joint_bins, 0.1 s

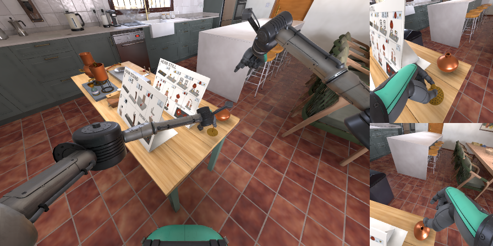R joints 88 39 -61 73 44 -77 86, 723 -256 1065, 35 32 -88, 67 -74 0, 26, tips 15 18 124, 15 76 126, 6 44 75, -10 41 66, -21 39 60. L joints 74 2 -88 64 30 -51 103, 608 -158 813, 10 -47 -88, -98 -22 1, 3, tips 15 -33 124, 16 -58 125, 6 -44 68, -10 -40 60, -21 -39 54. Torso joints 238. Base. Head 0 38. Camera 143 0 1291, 70 0 -71, 0 -100 0

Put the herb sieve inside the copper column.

125 128 128 129 126 130 130 70 128 128 128 128 128 128 128 128 128 128 128 128 128 128 128 130 130 130 133 130 124 127 0 128 128 128 128 128 128 128 128 127 128 127 126 128 127 127 128 128 128 128 128 128
